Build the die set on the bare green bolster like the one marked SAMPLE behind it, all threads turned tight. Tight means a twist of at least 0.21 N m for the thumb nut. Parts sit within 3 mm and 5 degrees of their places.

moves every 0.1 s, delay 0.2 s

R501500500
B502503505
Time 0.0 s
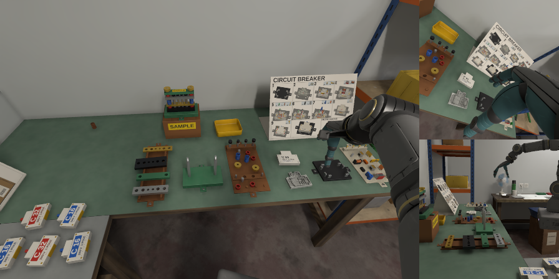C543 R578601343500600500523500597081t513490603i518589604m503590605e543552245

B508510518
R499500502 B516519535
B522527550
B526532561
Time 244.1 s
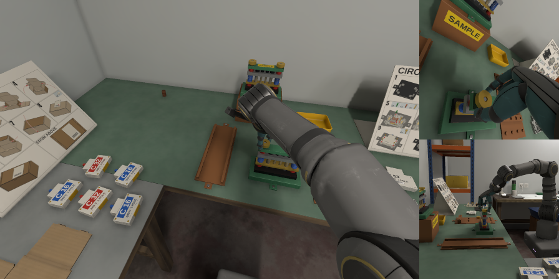C544 R542605355500600499566501575020t512516605i513561605m506537555e543550260

R502499502501441501500m500500504
R502499502501442501500
R502499502501442500500m500500502
R500499502501440500500
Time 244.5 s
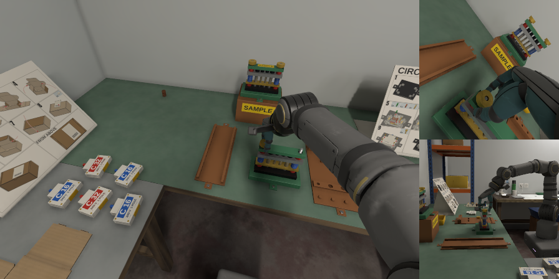C544 R541605355500600498499502600021t513516605i513562606m506537561e550549252

R499498502501437501500
R498498502502433501500e475513557
R498498502502431502500
R498499501501431502500
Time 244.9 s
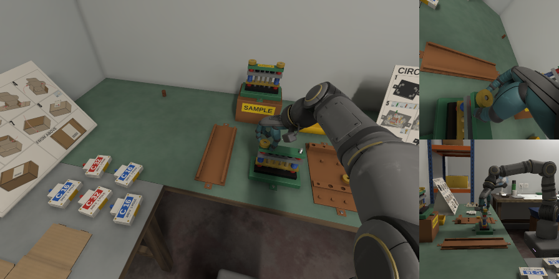C544 R542605355501600498434502575021t513516605i513562606m506537562e547550260

R500500500500438502500
R500501500500458501500
R501501499500479501500
hold
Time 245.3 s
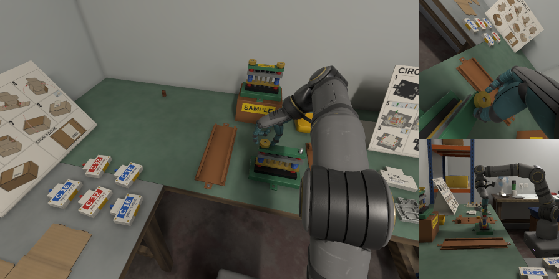C544 R541604356501600500400501509021t513516605i513562606m506537562e541558281

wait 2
Rt500502500i499499500
R500500500499501500500t500506500i499495500
R500499500500505500500t500506500
R501499500500511500500t500506500i500494500
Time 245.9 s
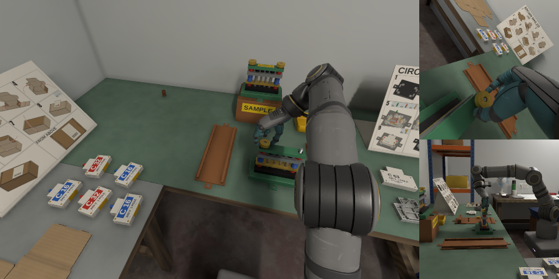C544 R541604355500600500400500498020t513517605i513562606m506537562e542560285

R501499500500529500500t500501500
R501499500500547500500t501507498i501493498
R501499500500560500500t502513497i502488497m500500497
R502500499500566500500t503518495i502485495
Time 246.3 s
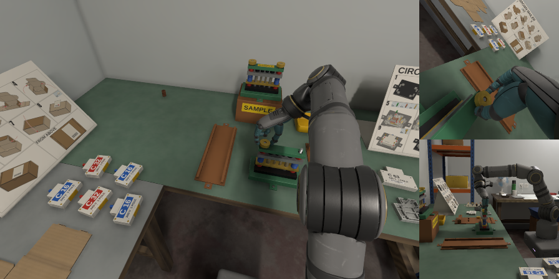C544 R541604356500600500401500511016t512519605i512558606m506537562e542558282

R502500499500566500500i502486496
R501500499500564500500t504517495i502485495m500500497
R500499499501561500500t505516496
R500499499502559500500t505515496m500500497
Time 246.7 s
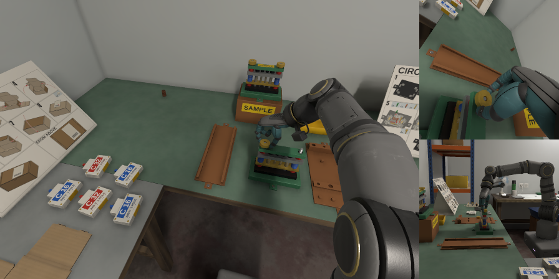C544 R542605355501600498433502575013t510522604i512557605m506537559e545551262

R499499500502560500500
R499499500502562500500m500500497
R499499501502564499500
R499498501502566499500
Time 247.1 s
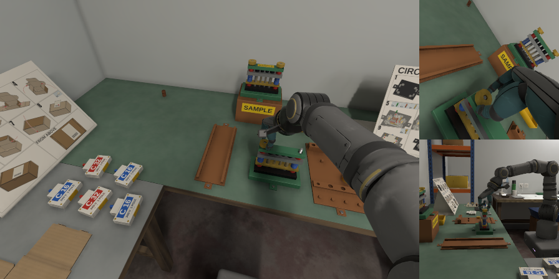C544 R542605355499600498498502600012t512523604i512558605m506537556e550550252

R499499501501567498500m500501498
R500499501501568499500
R500499501500569499500e463515549
R500499501500569499500
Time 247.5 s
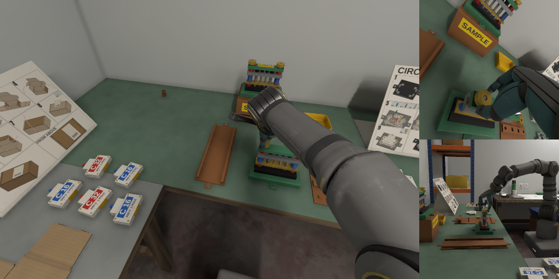C544 R542605355499600499567501574013t511522604i512557605m506537554e544550258

R499499501500568499500
R500499501500568499500
R500499501500558499500
R500499501499537499500
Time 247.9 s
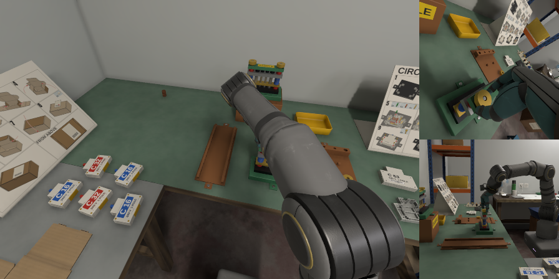C544 R542605355499600500600501503013t511521604i512556605m506538553e533556275

R501499501
hold
Rt506516496i502485496
R501499501500501500500
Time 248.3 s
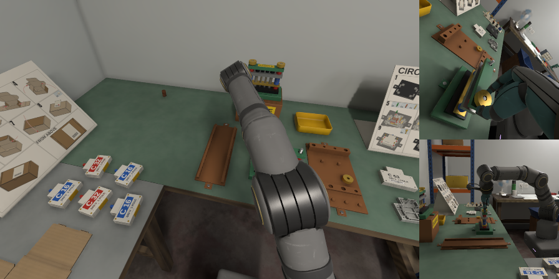C544 R541605355500600500589500454013t511521604i512556605m506538553e528565287

hold
R502499501
R501500500
hold
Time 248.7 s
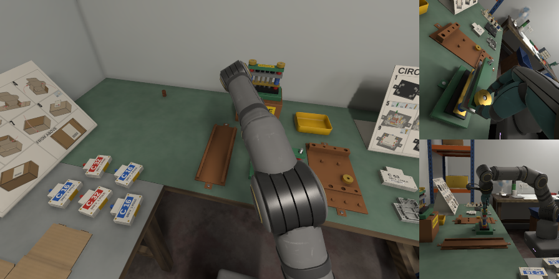C544 R541605355500600500588500452013t512522604i512557605m506538553e528565288

hold
hold
hold
hold
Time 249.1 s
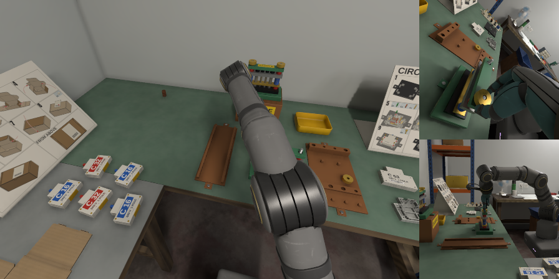C544 R541605355500600500588500452013t513522605i512557605m506538553e528565288

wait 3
R502499501500497500500t501508498i501492498
R503499502500491500500t499500500i500499500
R503499502500473500500t500499500i500501500
R503499502500453500500t500499500i500501500
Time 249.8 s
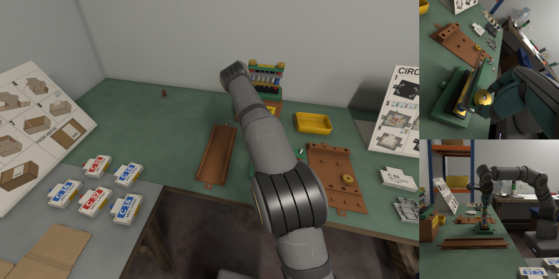C544 R541605355500600500589500454014t513521605i512557605m506538553e528565287

R502499501500439500500t501499500i500502500
R501499500500433500500t501498500i500502500
R501499500500432500500t500496500i500503500
R501500500500432500500
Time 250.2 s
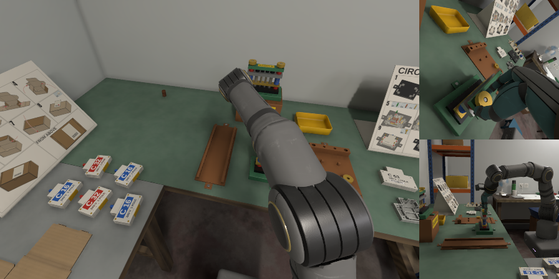C544 R542605355500600500600500505017t513519605i512559606m506538553e532557277

R501500500500432500500
R500500500501433500500t500500499m500499503
R501499501501435500500t500501500m500500505
R501499501501438500500t499501500m500500505
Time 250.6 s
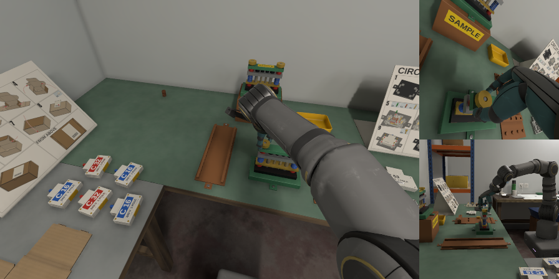C544 R542605355500600499565501576022t513515605i512562605m506538553e543550260

R501499502501441500500m499500505
R501499502501442501500m499500504
R502499502500442501500i501500500m500499504
R501498502501439501500
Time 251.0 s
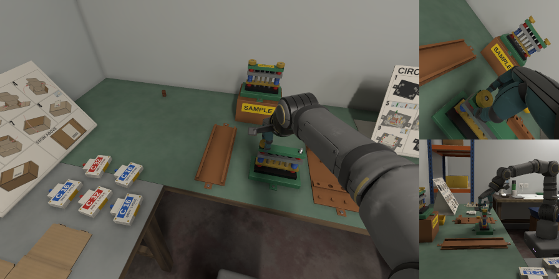C544 R541605355500600499499501600021t513516605i512562606m505537559e550549252

R499498502502436501500
R498497502502434501500m500500501e473513556
R498498502502432501500
R498499501501431501500
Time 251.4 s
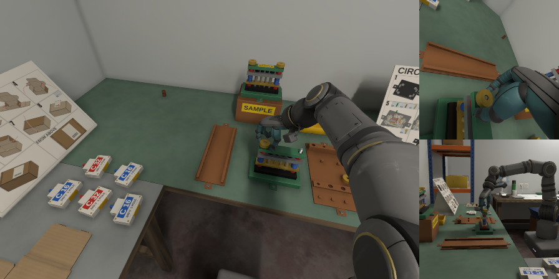C544 R542605355501600498434502575020t513516605i513562606m506536562e546550260

R499500500500437502500
R500501499500458502500
R501501499
R501500499500493501500
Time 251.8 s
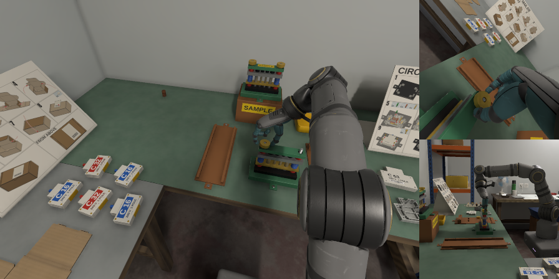C544 R541604356501600500400501508020t513516605i513562606m505536562e541558281

hold
hold
R501500500500501500500t500502500i500498500
R501500500500502500500t500505500i500495500
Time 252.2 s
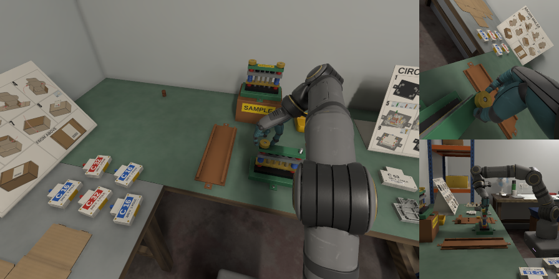C544 R541605355500600500400500497020t513516605i513562606m505536562e542561286

R501500500500505500500t500505500i500494500
R500500500500511500500t500505500i500494500
R500499501500529499500t500500499
R501499501500547499500t501506499i501494499m500500499
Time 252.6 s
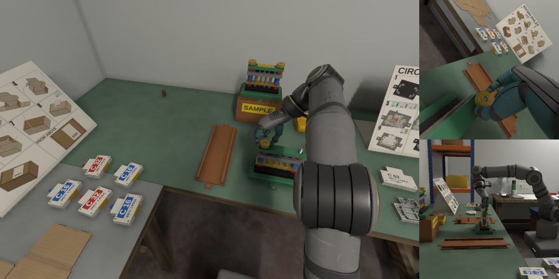C544 R541605355500600500400500501015t513520605i513558606m505536562e542560285

R502499500500561500500t502512497i501490497m500500497
R502499499500565501500t502517496i501486495
R502500499500565500500i501486495m500500497
R502500499500563500500t503516496i502485495m500500497
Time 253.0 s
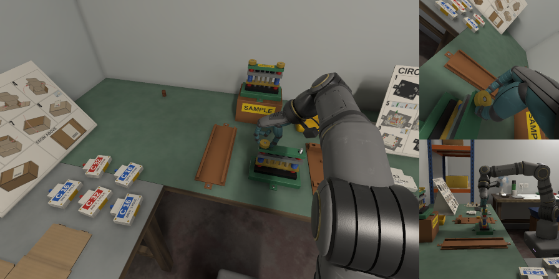C544 R541605356501600499415501552014t512520604i513556606m506536561e542554273

R502499499501561500500i503484495
R501499500502560500500t503514496m500500497
R500498500502560499500
R500498500502562499500
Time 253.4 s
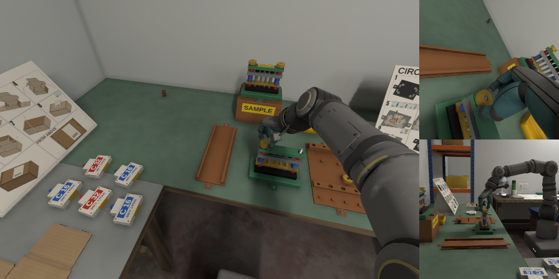C544 R542605355500600498473502596012t511523604i513558605m506537557e549550255

R501498501501564499500m500500498
R501499501501566499500
R502499500501568499500t507513497i501483495m500500498
R502498500501569498500
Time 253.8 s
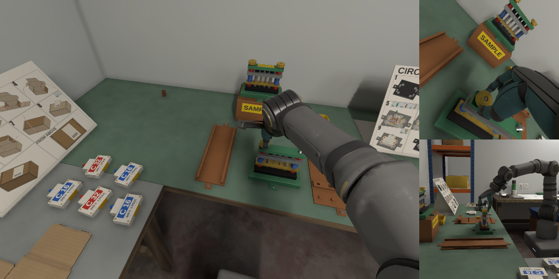C544 R541605355499600499543502590012t509523604i514558605m506537555e548549253

R501498499500569498500t509514496m500501499
R499499500500568499500e462522553
R498499501500568499500t512515496i502487496m500501499
R498499501500568499500
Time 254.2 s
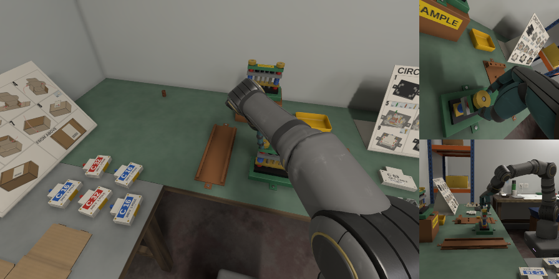C544 R542605355499600500595501532011t506522604i513554605m506537553e539552266

R498499502500558500500t516515496
R498499502499538500500
Rt510512498i502486496
hold
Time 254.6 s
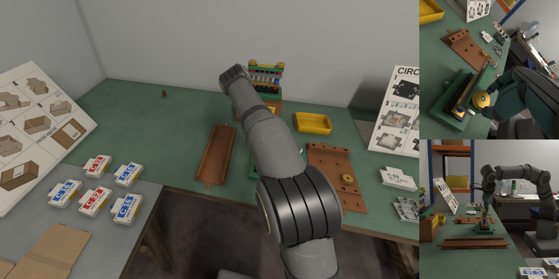C544 R542605354500600501592500461007t503527602i513554605m506538553e529562283

hold
hold
R501500501500500500500
hold
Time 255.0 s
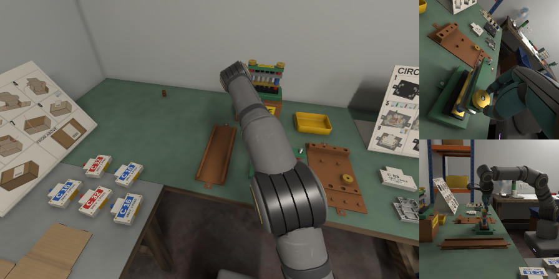C544 R541605354501600500588499452005t502529602i514554605m506538553e528565288

hold
hold
R501500501500500500500
hold
hold
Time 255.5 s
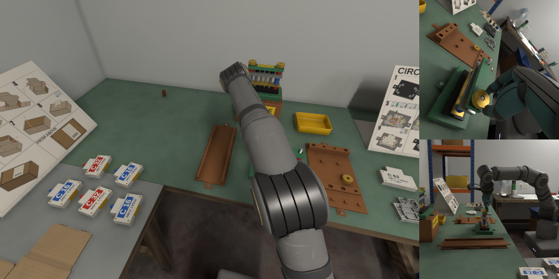C544 R541605354501600500588499452005t502528602i514553605m506538553e528564287

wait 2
R501499504t510508498i501489496m500500501
R501499506500499502500t509499501i499498499m500499504
R502499506500498502500t508490502i499508500m500499507
R502499506500496502500t507487502i499511500m500501506
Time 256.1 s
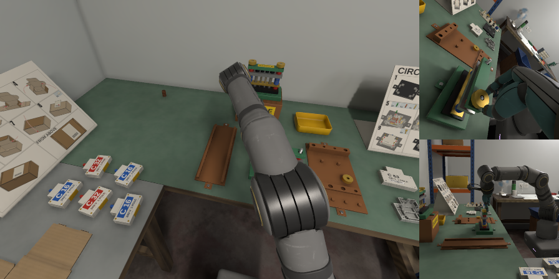C544 R541605354502600500588499452005t503528603i514553605m506538553e528564287

R502500503500494501500t509487501i499510500m500500506
R501500501500490500500t507490500
R501500500500476500500t504496500i500502500
R501499500500462500500t501500500
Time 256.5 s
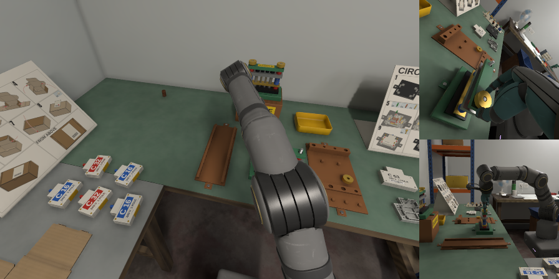C544 R542605355500600500590500456021t510516604i513563605m506537560e528564287

R502499500500451500500t499502500
R501499500500446500500i500499500
R500500500500444500500t499501500
R501499500500444500500
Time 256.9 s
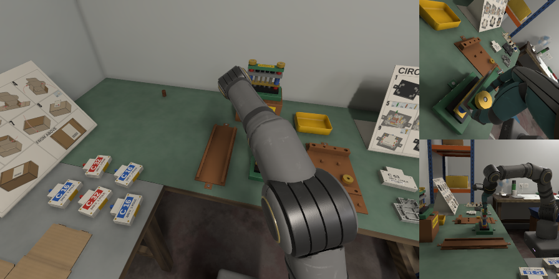C544 R542605355500600500600500491026t514513604i513565605m506537562e531558277

R501499500500445500500
R501499500500448500500
R500499501501463500500
R501499501
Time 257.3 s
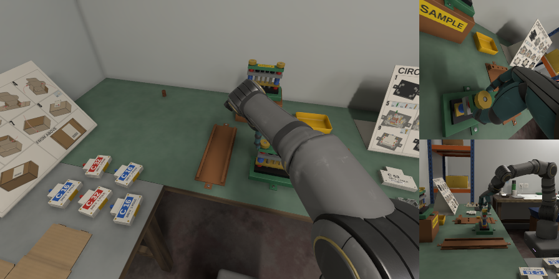C544 R542605355500600500584500554024t513514604i513564605m506537562e541551263

hold
hold
hold
Rt500503500i500497500
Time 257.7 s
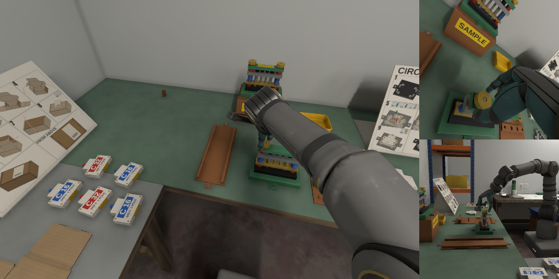C544 R542604355500600501562499578024t513514604i513564605m506537562e545550257

Rt500505500i500495500
R501500500499501500500
Rt500504500i500495500
Rt500504500i500495500
R501500500500501500500t500504500i500495500
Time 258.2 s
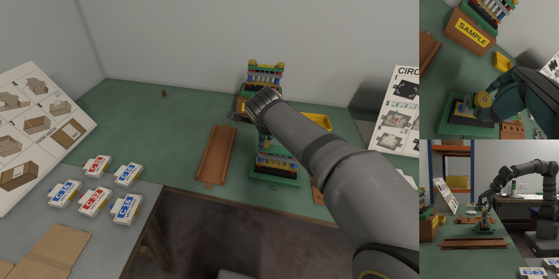C544 R542604355500600500563500578019t513517604i513561605m506537562e545550257

Rt500504500i500497500
R500500500500502500500t501512497i502488497m500500499
R500500500500505500500t502524491i504476490m500500497
R501500501500510500500t503534485i506467483
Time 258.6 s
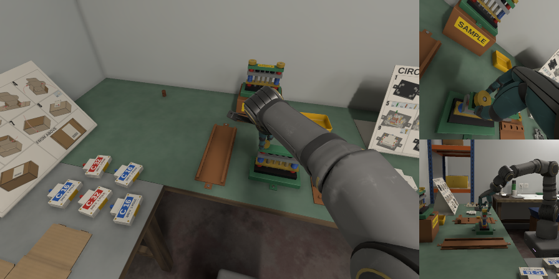C544 R542604355500600500564500577015t513520605i512557606m506537562e545550257

R501499501500513500500m500500497
R501499500500514500500t505534485i507467483m500500497
R501499500500514500500
R501499500500515500500m500500497
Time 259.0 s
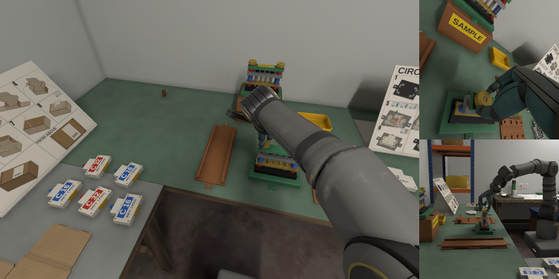C544 R542605355500600500570500571012t511522604i513555605m506537559e544550259

R501500499500515500500
R501500499500514500500
R501499499500512500500t511534484m500500498
R501499499500509500500
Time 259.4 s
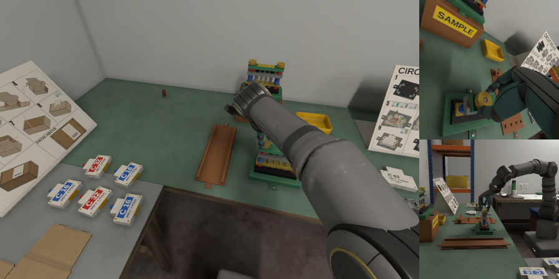C544 R542605355500600500581500558012t508522604i513555605m506537556e541551262

R501499499500507500500
R501499498500506500500t513534484i505468484m500501498
R501499498500505500500
R501499499500505500500
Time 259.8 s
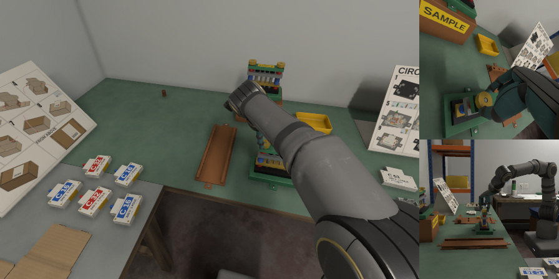C544 R542605355500600500587500549011t506522604i514555605m506537554e540551264

R501499499500505501500t515533484
R501499500500499500500
hold
Rt516534484
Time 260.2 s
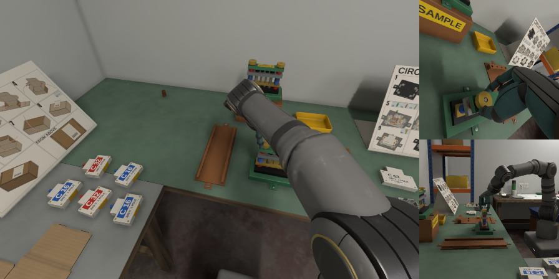C544 R542605355500600500590500544011t506523604i515555605m506538552e539552265

hold
Rt517534483
Rt510520494i501480493
Rt501502500i500498500
Rt499499500i500501500
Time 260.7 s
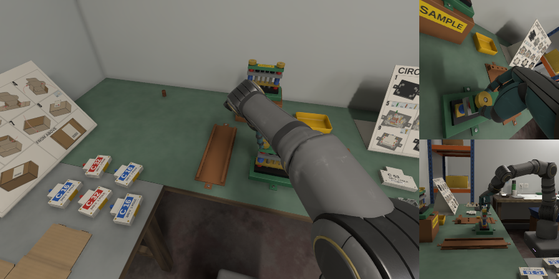C544 R542605355500600501588499547012t507522604i515556605m506538552e539552265

R501500499t500499500i500501500
Rt501499500i500502500
Rt501498500i500502500
R501496500t504491500i500508500m500499503
R501488500t505492500i499510499m500499505
R502481500t505494500i498507499
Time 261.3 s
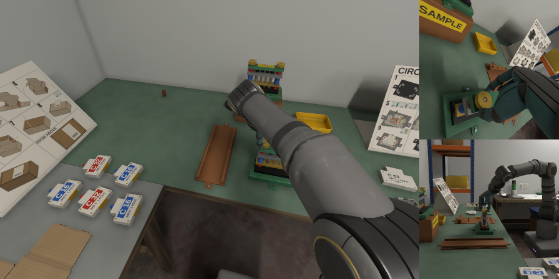C544 R542605355500600501589499546016t506520604i515559606m506538552e539552265

R503477500t503499501i498501500m500500505
R511478498t502500500m499500505
R526484496500501500500m499500505
R542490493500502500500
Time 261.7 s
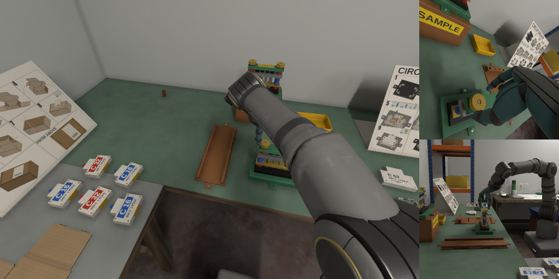C544 R542599355500600501589499546027t511512604i513567605m506537558e540552264

R555498491500503500500
R562503490
R565508489500503500500
R566511489499503500500
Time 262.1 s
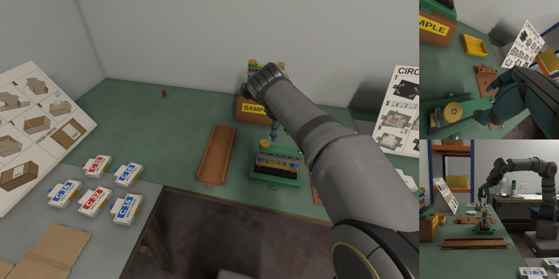C544 R553595353500600501590500544026t512513604i513566606m505537562e543551261

R565515488499503500500
R564518489500503500500
R563521489500503500500
R562524489500503500500
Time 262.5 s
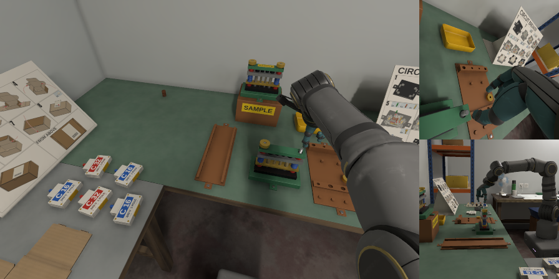C544 R576599350500600500591500541026t512513604i513566606m505537562e547550258

R560529490500503500500
R554534491
R546539492500502500500
R535538494
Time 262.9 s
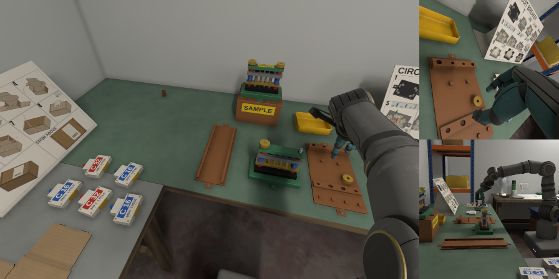C544 R597607346499600500592501538026t512513604i513566606m505537562e549550260

R521533496
R511523498
hold
hold
